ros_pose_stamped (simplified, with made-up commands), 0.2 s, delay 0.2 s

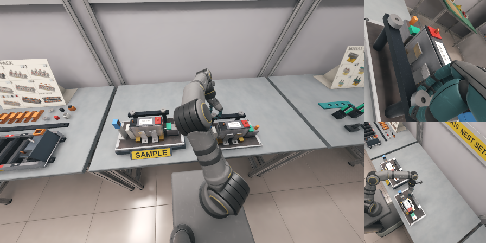R 433 -68 117, -1 2 -100, -81 -59 0, 21, tips 13 20 104, 18 53 105, 3 54 105. Base. Head -6 53. Camera 13 152 633, 60 -6 -80, -10 -100 0
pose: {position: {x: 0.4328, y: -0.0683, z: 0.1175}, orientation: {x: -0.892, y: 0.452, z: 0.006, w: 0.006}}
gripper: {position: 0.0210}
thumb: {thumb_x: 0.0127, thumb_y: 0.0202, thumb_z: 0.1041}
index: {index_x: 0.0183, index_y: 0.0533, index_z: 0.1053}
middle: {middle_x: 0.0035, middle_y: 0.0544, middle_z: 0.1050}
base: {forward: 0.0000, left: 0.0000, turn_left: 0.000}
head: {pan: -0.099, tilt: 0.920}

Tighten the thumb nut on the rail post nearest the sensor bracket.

pose: {position: {x: 0.4324, y: -0.0654, z: 0.1190}, orientation: {x: -0.638, y: 0.770, z: 0.013, w: 0.001}}
gripper: {position: 0.0059}
thumb: {thumb_x: 0.0145, thumb_y: 0.0370, thumb_z: 0.0992}
index: {index_x: 0.0172, index_y: 0.0419, index_z: 0.1015}
middle: {middle_x: 0.0038, middle_y: 0.0488, middle_z: 0.1031}
base: {forward: 0.0001, left: -0.0001, turn_left: 0.000}
